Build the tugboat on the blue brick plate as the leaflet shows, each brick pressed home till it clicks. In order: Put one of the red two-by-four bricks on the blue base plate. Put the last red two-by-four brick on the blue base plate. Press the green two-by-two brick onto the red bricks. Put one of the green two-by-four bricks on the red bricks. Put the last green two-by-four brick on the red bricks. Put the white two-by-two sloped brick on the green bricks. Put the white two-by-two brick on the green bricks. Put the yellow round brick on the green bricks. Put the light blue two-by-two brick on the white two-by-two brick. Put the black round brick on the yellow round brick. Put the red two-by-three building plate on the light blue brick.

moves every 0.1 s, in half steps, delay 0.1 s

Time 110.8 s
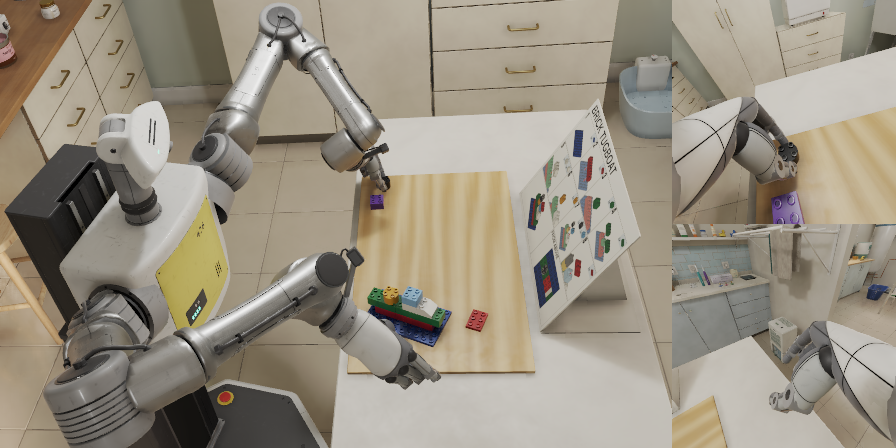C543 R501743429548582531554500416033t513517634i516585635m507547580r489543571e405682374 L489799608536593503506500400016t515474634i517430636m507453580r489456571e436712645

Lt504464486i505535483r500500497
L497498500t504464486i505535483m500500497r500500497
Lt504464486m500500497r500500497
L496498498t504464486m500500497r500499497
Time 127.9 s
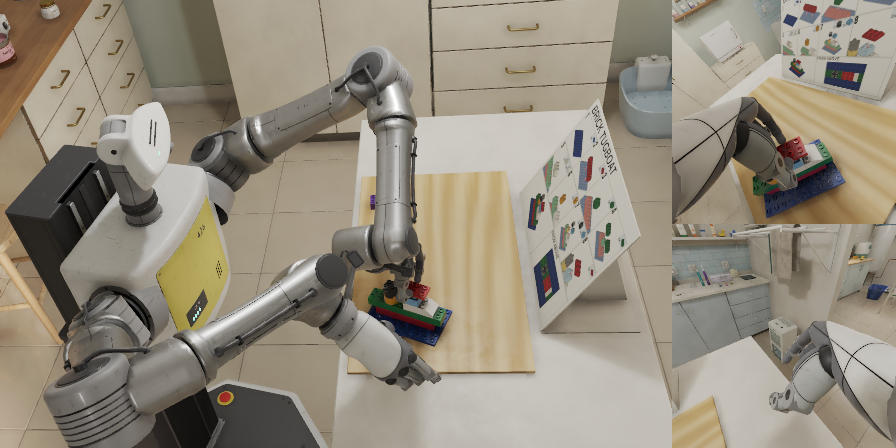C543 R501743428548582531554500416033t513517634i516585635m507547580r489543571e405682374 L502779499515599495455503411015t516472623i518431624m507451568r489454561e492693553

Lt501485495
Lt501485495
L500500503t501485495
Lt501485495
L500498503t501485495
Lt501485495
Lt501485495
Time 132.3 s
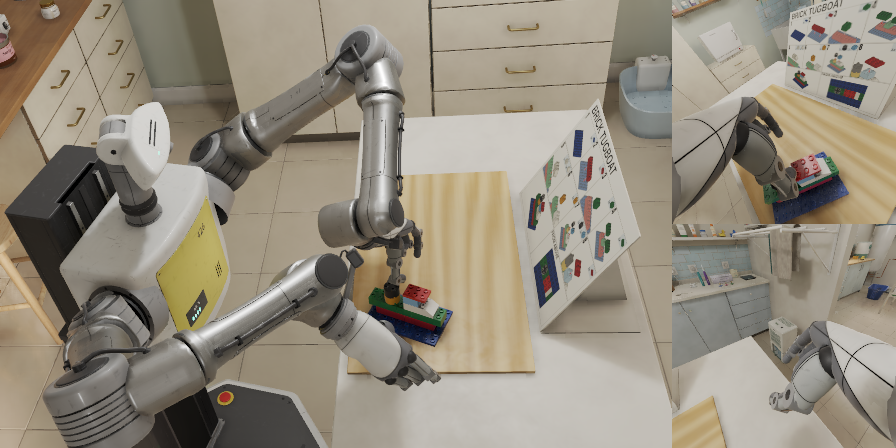C543 R501743428548582531554500416033t513517634i516585635m507547580r489543571e405682374 L500766504523597490455502411034t514484625i516415626m507452576r489456568e487685562

L477468588e455464581
L478482580e468484575
L481494563
L489500540
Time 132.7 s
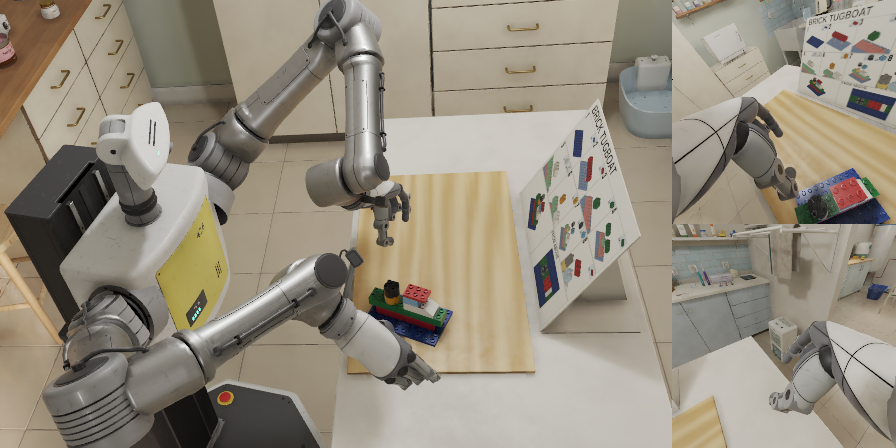C543 R501743429548582531554500416033t513517634i516585635m507547580r489543571e405682374 L496759521523597490454501411034t514484625i516415626m507453580r489457571e478677580

L494502516
hold
hold
hold
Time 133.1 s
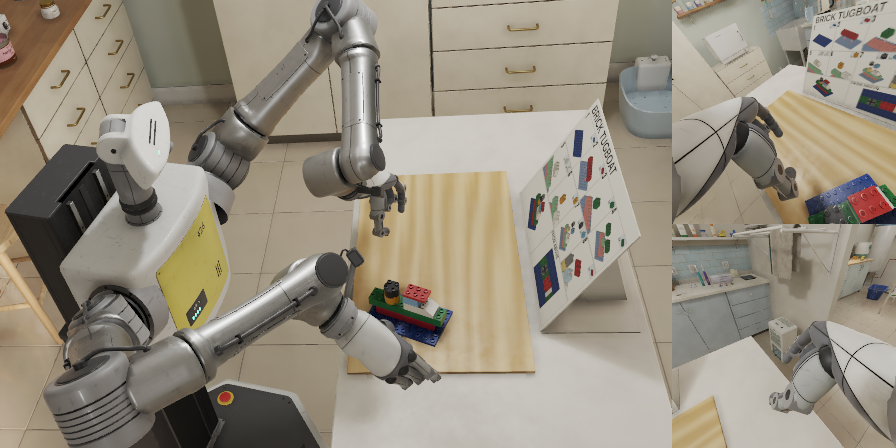C543 R501743429548582531554500416033t513517634i516585635m507547580r489543571e405682374 L495759526523597490454502411034t514484625i516415626m507453580r489457571e477677585

hold
hold
hold
hold
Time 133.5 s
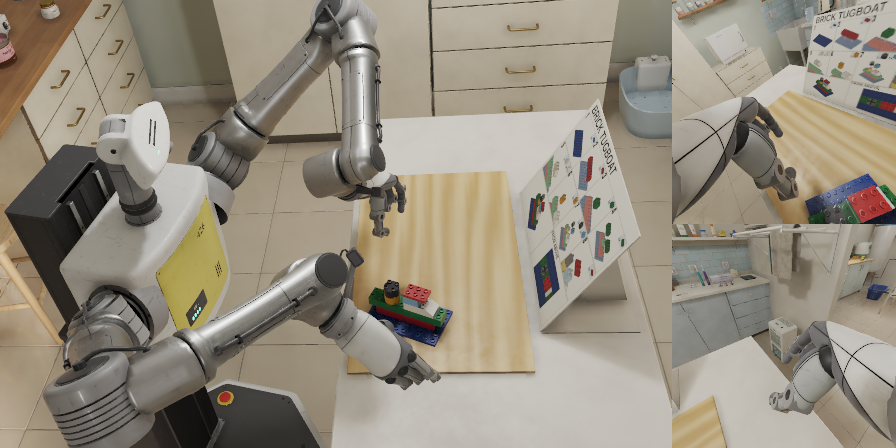C543 R501743429548582531554500416033t513517634i516585635m507547580r489543571e405682374 L495759526522597491455502411034t514484625i516415626m507453580r489457571e477677584

hold
hold
hold
hold
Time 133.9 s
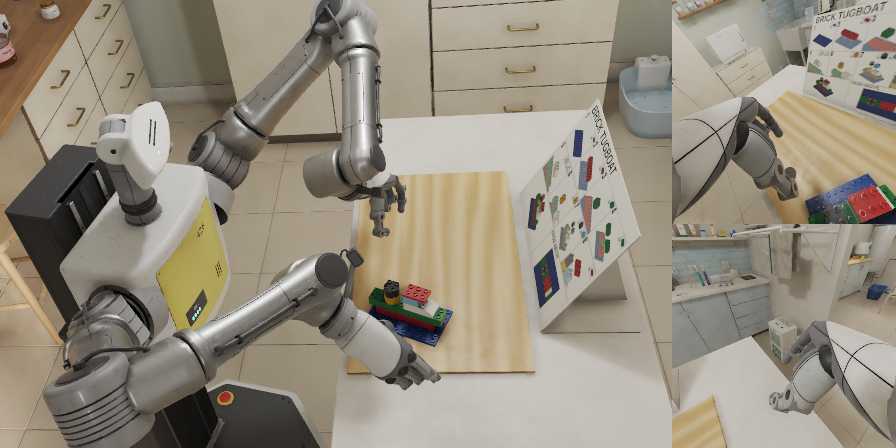C543 R501743429548582531554500416033t513517634i516585635m507547580r489543571e405682374 L495759526522597491455502411034t514484625i516415626m507453580r489457571e477677584

done
